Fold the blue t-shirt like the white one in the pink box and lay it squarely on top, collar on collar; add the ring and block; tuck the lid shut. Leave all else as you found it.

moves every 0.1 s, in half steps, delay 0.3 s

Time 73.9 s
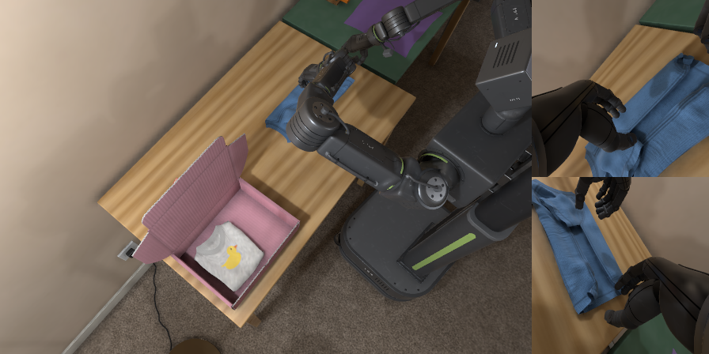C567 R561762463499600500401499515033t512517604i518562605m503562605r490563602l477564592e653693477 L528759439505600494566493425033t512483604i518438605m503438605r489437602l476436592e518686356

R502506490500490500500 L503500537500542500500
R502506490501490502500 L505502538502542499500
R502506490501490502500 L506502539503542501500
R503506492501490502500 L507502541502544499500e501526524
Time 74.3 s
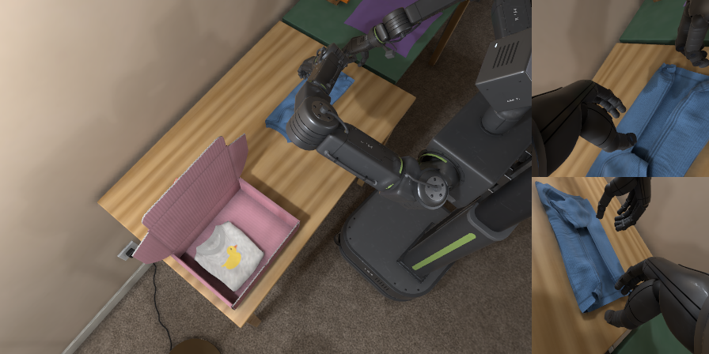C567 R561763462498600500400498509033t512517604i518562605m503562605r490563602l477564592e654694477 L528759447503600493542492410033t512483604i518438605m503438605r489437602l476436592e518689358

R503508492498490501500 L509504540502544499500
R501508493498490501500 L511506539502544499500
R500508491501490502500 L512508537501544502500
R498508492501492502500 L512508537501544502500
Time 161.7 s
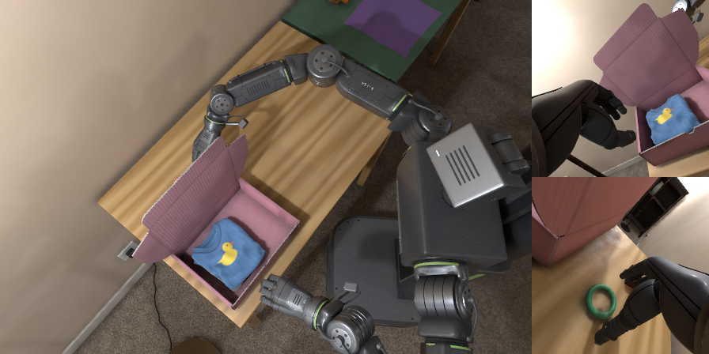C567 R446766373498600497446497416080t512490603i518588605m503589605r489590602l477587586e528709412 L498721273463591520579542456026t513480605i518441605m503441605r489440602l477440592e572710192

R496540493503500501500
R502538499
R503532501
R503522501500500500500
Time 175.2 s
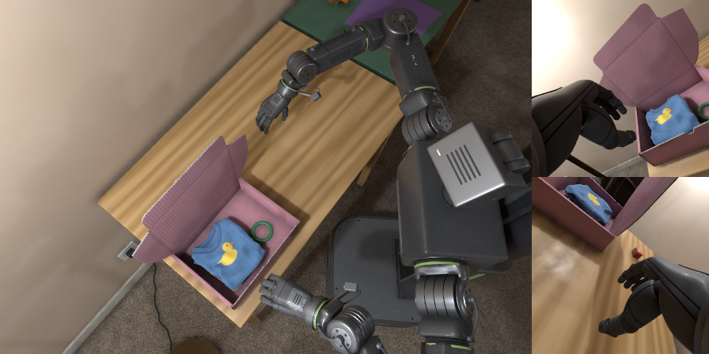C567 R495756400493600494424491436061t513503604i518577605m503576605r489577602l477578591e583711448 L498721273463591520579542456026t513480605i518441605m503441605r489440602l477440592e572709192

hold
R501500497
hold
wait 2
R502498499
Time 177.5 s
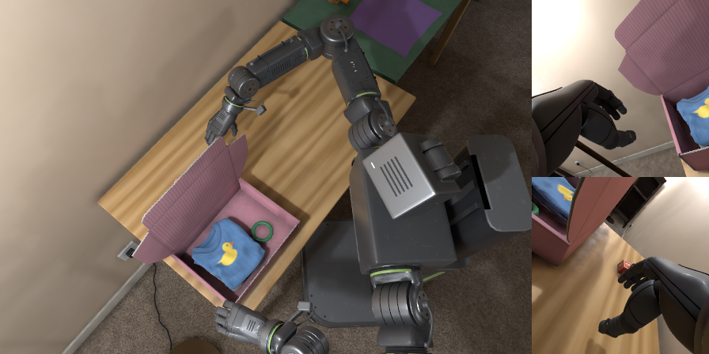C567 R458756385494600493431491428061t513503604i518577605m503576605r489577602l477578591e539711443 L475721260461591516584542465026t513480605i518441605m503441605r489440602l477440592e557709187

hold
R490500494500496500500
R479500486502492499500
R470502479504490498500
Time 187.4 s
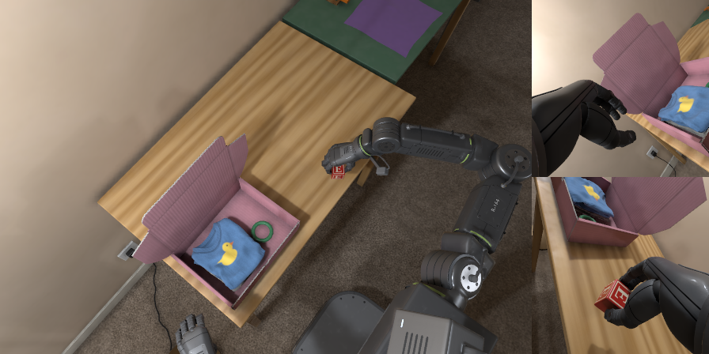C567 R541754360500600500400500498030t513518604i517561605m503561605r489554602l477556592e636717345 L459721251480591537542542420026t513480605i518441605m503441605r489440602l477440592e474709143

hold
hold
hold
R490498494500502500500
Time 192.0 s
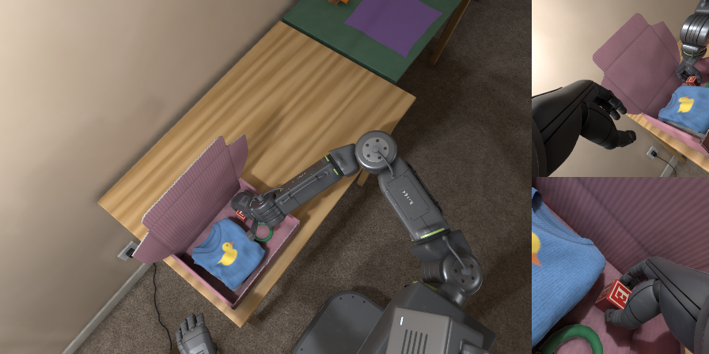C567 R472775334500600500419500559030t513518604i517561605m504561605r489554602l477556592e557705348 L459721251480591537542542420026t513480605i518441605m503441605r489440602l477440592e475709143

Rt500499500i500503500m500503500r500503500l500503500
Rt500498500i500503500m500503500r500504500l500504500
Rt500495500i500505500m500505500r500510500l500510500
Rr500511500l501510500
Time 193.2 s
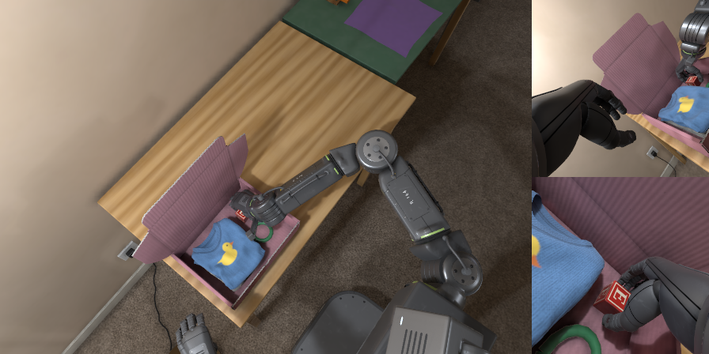C567 R472773334500600500419500559044t512511604i517568606m503568606r489568602l476570592e558704349 L459721252480591537542542420026t513480605i518441605m503441605r489440602l477440592e475709143

R504470498
R504482498
hold
hold
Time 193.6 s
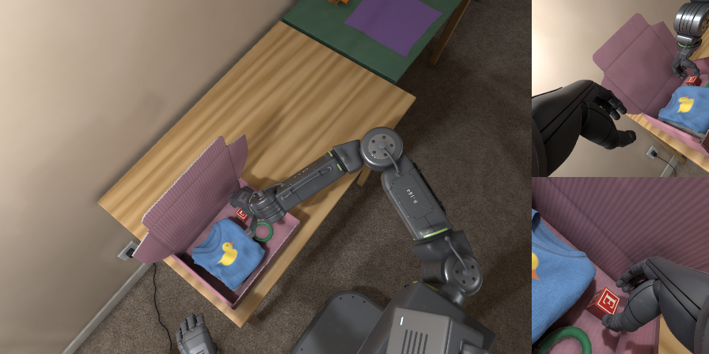C567 R472766333500600500419500559044t512511604i517568606m503568606r489568602l476570592e559701349 L459721251480591537542542420026t513480605i518441605m503441605r489440602l477440592e475709143

hold
R502492499502500504500 L488502499500504500500
R504486498504498507500 L475504499503508501500
R505478497504498509500 L462508499503512501500
R506476495507496510500e510486502 L454510498503514501500
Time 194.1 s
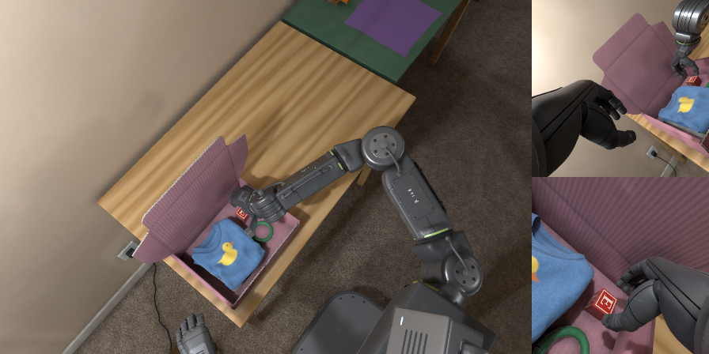C567 R472764333500600500419500559044t512511604i517568606m503568606r489568602l476570592e559700349 L458721252480591538541542419026t513480605i518441605m503441605r489440602l477440592e475710143

R506472495508496512500 L451512500503516501500
R506472495508496512500 L447512502503516501500
R504470496508496512500 L444510504503518501500
R505466497509496513500 L439510508503520501500
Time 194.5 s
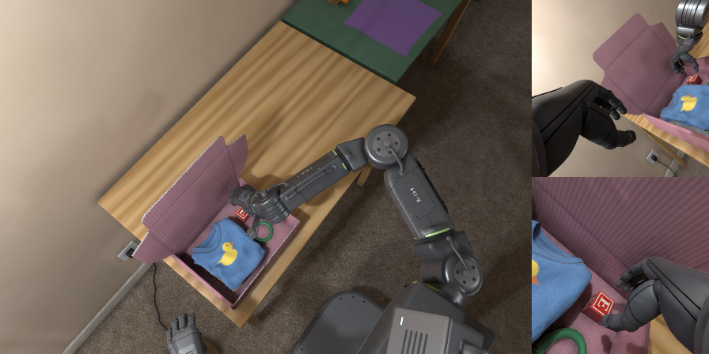C567 R473760333494600505418492557044t512511604i517568606m503568606r489568602l476570592e562698349 L450723252484590540534544417026t513480605i518441605m503441605r489440602l477440592e475711142

R504464498510496515500 L436510512504520503500
R505464497511494517500 L436510516505520502500
R503462496511494517500 L436510520505522502500
R503460496512494519500e514490502 L436510525505524502500
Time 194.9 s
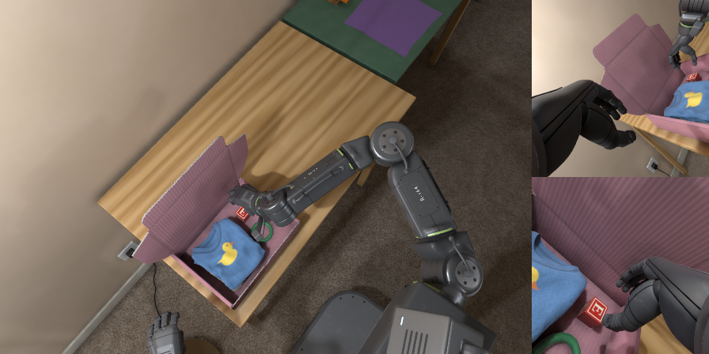C567 R473755332485598510418482555044t512511604i517568606m503568606r489568602l476570592e564697350 L439725253489589544524545414026t513480605i518441605m503441605r489440602l477440592e473710145

R502458499512496521500e514490502 L437510531504524503500
R502458499513494522500e518494504 L440508537504524503500
R500458500512494523500e519498506 L440506546504522503500
R498458501512494523500 L438504551505522502500
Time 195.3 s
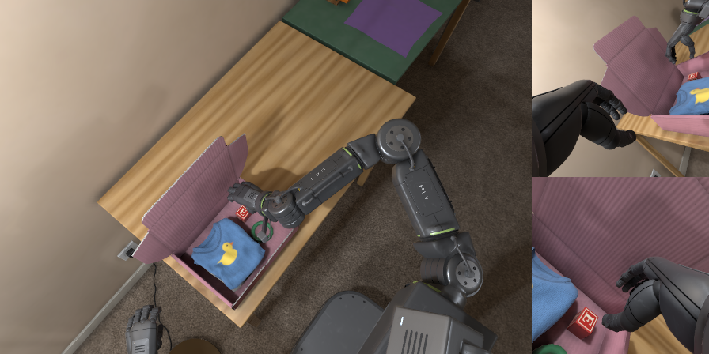C567 R473748332475596515419471550044t512511604i517568606m503568606r489568602l476570592e568695351 L429727257494588547513547413026t513480605i518441605m503441605r489440602l477440592e467707152

R496460502512496523500 L437502558505522502500e451518598
R495462503513496522500 L438502560505522502500e456526605
R493464504512496521500 L444504557505520502500e461534609
R493466504512494521500 L452504551504518500500e469528609
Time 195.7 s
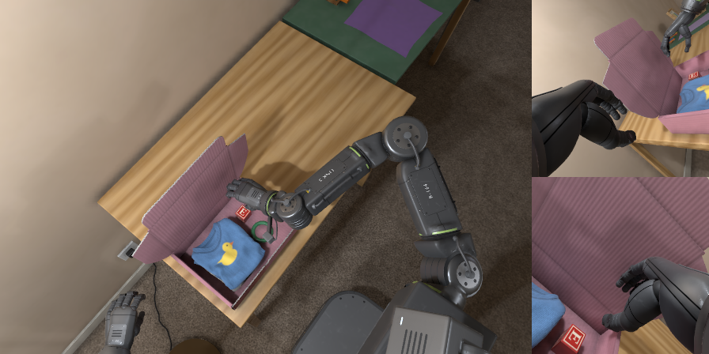C567 R472741332461590522422456545044t512511604i517568606m503568606r489568602l476570592e571695352 L417729265501587549499549413026t513480605i518441605m503441605r489440602l477440592e459706167

R502500499500500500500 L502498499500500500500
hold
L499498498
hold
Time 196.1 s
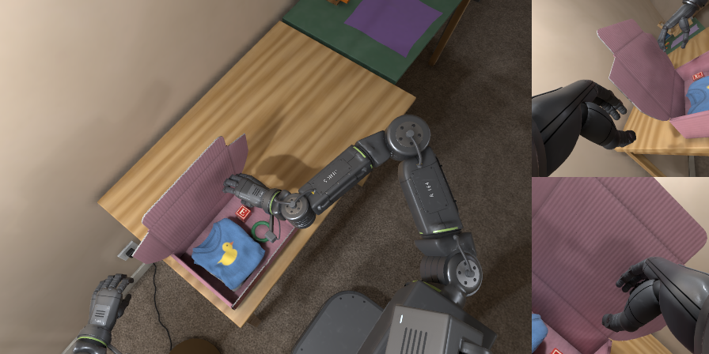C567 R470734333450582527427443539044t512511604i517568606m503568606r489568602l476570592e572695352 L411729272505586550492551414026t513480605i518441605m503441605r489440602l477440592e455709176

hold
R499496498501500502500 L504500503
R499492498502500504500 L506502508500498500500
R499490498503498505500 L509502513501498502500e499512503
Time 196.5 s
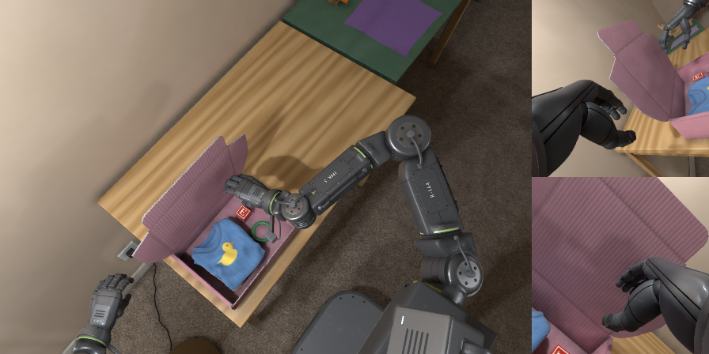C567 R471736333454585525426447541044t512511604i517568606m503568606r489568602l476570592e571695352 L411729272505586551492551414026t513480605i518441605m503441605r489440602l477440592e455709177

R500488500504498507500 L510500515501496502500
R500488500504498507500 L508498516
R501486502504500509500 L506498517
R497486504504500509500 L499500521e494510523
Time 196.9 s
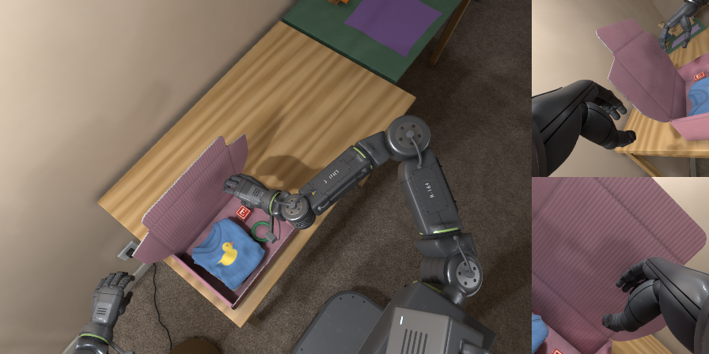C567 R470735333451583527427444539044t512511604i517568606m503568606r489568602l476570592e572696352 L412729274504586551493551414026t513480605i518441605m503441605r489440602l477440592e455710177

R496486504506498508500 L493500521e491512531
R496486504507498510500 L485500523e490512538
R497486504505498511500 L483500524500502500500e492512542
R495486503505498511500 L486500525e492512542
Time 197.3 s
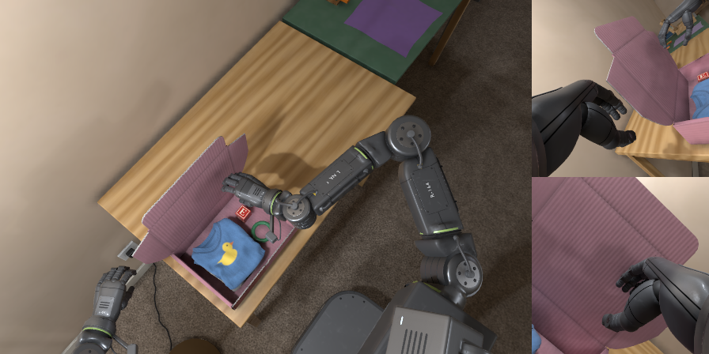C567 R469733333447580528430440538044t512511604i517568606m503568606r489568602l476570592e572696352 L411729277504586551493551414026t513480605i518441605m503441605r489440602l477440592e454711180

R494488505504498509500 L492500524e494512537
R494490505504498507500 L497502521501502502500e496508529
R494490505503498505500 L504502521
R492488506503498505500 L506500521
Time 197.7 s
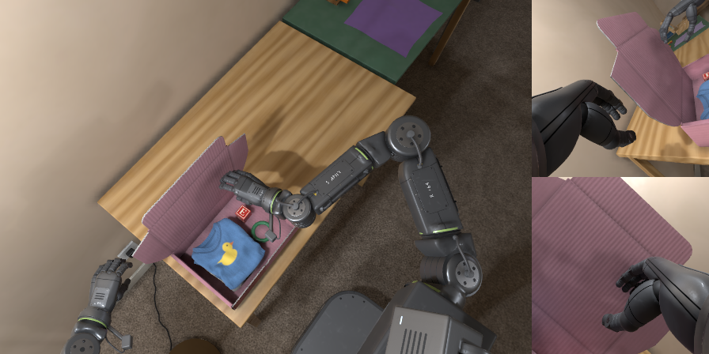C567 R467730334441575531433434534044t512511604i517568606m503568606r489568602l476570592e572697353 L408730282505586551492551414026t513480605i518441605m503441605r489440602l477440592e453713187

R492490506 L509500522
R492492506503500505500 L511500521500502500500
R492492506 L514500520
R494494505502498504500 L513500518
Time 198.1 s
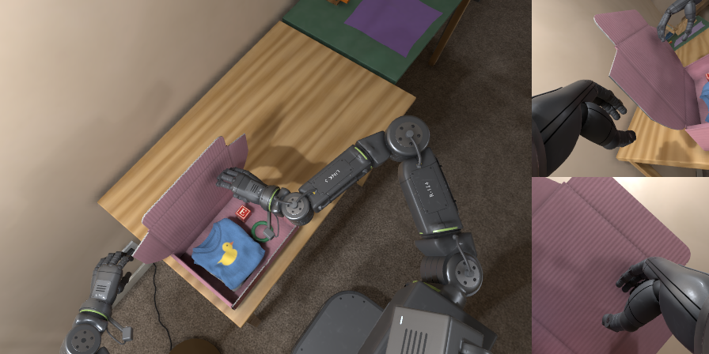C567 R466728335439573531435432533044t512511604i517568606m503568606r489568602l476570592e572697353 L409730286505586551491551415026t513480605i518441605m503441605r489440602l477440592e452713190

R496496504502498504500 L513498513
L509498509
L506498504
hold
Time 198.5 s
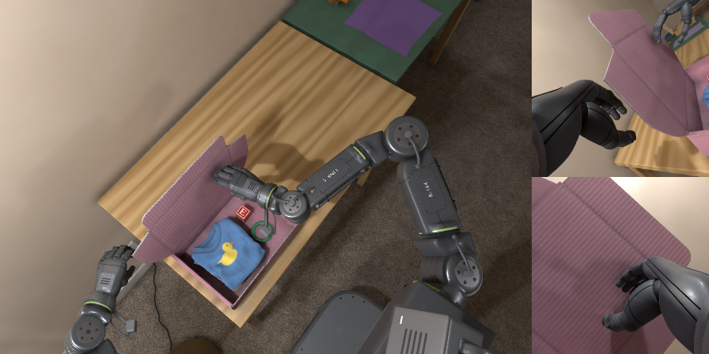C567 R464728336437571531436430531044t512511604i517568606m503568606r489568602l476570592e571698353 L410730289505586551491551415026t513480605i518441605m503441605r489440602l477440592e452714192

R502498499
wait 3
L507498496
L513496494502500499500
L515496490504500500500
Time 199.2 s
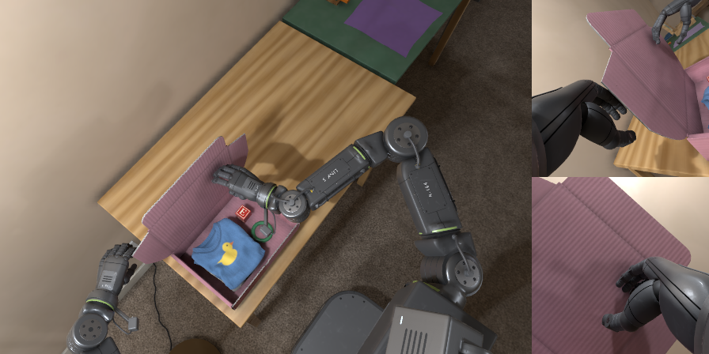C567 R464727336437571532436429531044t512511604i517568606m503568606r489568602l476570592e571698353 L411730290505586551491551415026t513480605i518441605m503441605r489440602l477440592e452714192

L517496489
L519498488504500500500
L521498488
L524498486i500501500
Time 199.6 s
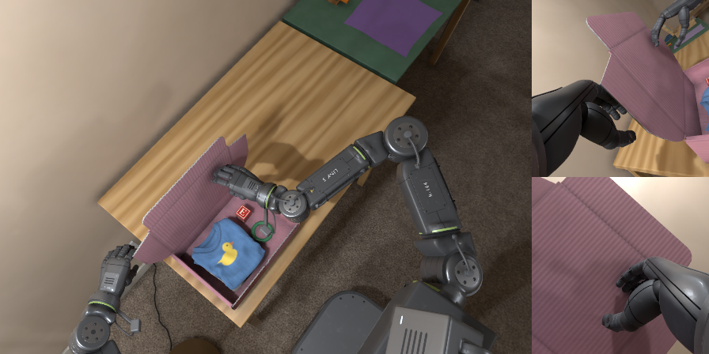C567 R464727336437571532436429531044t512511604i517568606m503568606r489568602l476570592e571698353 L413730288505585553491553416026t513480605i518441605m503441605r489440602l477440592e452714189

L525498488502500499500
L527498487502498499500
Rm500500499 L528498488
L530498489500496500500
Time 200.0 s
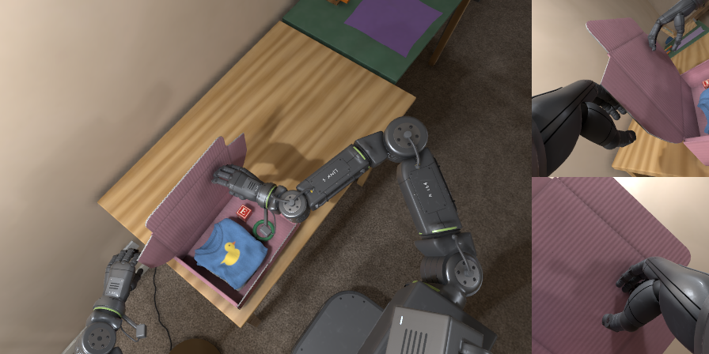C567 R464727336437571532436429531044t512511604i517568606m504568606r489568602l476570592e571698353 L417730286506584554491554416026t513480605i518442605m503441605r489440602l477440592e453715184

L531498491500496500500e506490477
L534498496498496501500i500499500
L535498498498494501500
Rm500501501 L535498503501494502500
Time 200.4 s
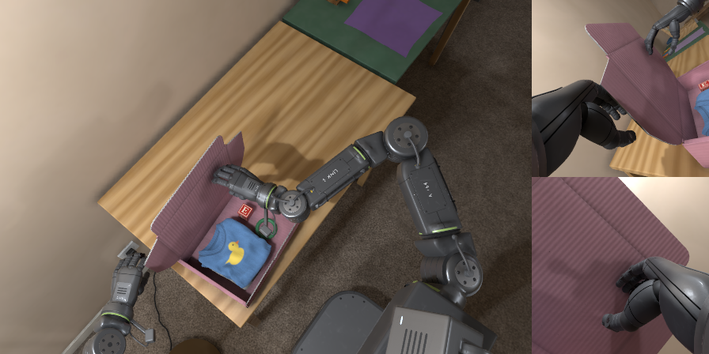C567 R464727336437571532436429531044t512511604i517568606m503567604r489568602l476570592e571698353 L421730284505584555493555417026t513480605i518442605m503441605r489440602l477440592e454714179

L533500504500492500500
L533498508500492500500
Rm500501500 L532498511500492500500
L531498513501492502500
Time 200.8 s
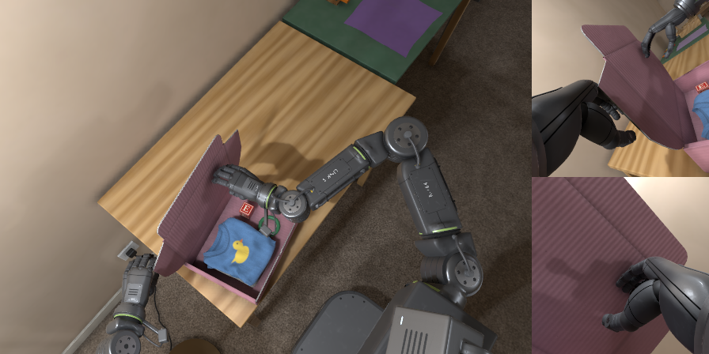C567 R464727336437571532437429531044t512511604i517568606m503567605r489568602l476570592e571698353 L427730284502584555497555416026t513480605i518441605m503441605r489440602l477440592e455712175

Rm500502500 L529500517501492502500
L527500518498494501500
L523500520498494501500
L521500519498492501500
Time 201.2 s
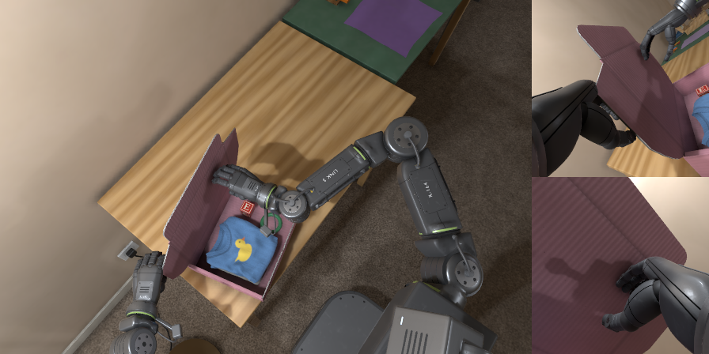C567 R464727336437571532437429531044t512511604i517567606m503567605r489568602l476570592e571698353 L432730286499584555501555416026t513480605i518441605m503441605r489440602l477440592e456710173

L519500520501492502500
L516498519501492502500e500470513
Ri501500499 L513498518500494500500
Rm500499500 L511498517498494501500
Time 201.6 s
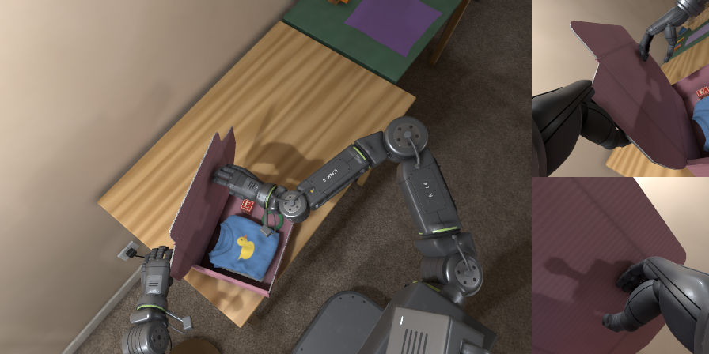C567 R464727336437571532437429531044t512511604i517567606m503568605r489568602l476570592e571698353 L435730290497584554505554416026t513480605i518441605m503441605r489440602l477440592e456707175

Ri501501500 L509498513498494501500
L507498510t500500499
Ri500500501 L504498504501498502500
hold
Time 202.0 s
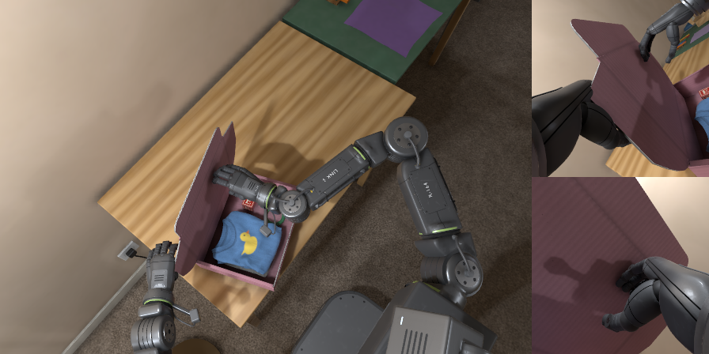C567 R464727336437571532436429531044t512511604i518567605m503568605r489568602l476570592e571698353 L437730293495584554508554416026t513480605i518441605m503441605r489440602l477440592e456702177

Ri499501500 Lt499500500
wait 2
R510498506500498500500 L496500491497498499500
R519498511500494500500 L489498483494498501500
R524498517500492500500e536500509 L486498476491496500500t501500500
